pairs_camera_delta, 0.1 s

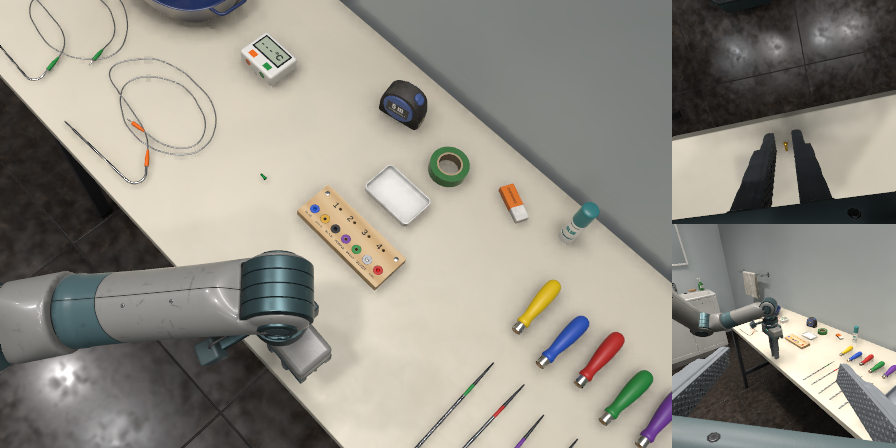R 115 542 351, -18 -76 62, 95 1 30, 128. L -71 171 916, -5 39 92, -65 -71 27, 20. Camera 934, 7 -41 -91

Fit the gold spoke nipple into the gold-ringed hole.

R: position x=+0 y=+0 z=+0 rotation rx=+0.1 ry=+0.1 rz=+0.0 | L: position x=-1 y=+4 z=+10 rotation rx=+0.0 ry=-0.2 rz=-0.7 grip=-3
